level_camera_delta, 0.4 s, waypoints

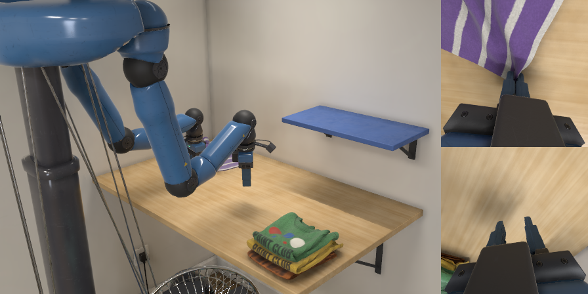R 64 710 1605, 2 99 14, 6 -14 99, 37. L -134 784 1900, -4 100 9, 57 9 -82, 6. Base. Camera 815, -1 34 94, 100 4 0

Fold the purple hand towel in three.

R500500500 L470500446500501500501 B500500500
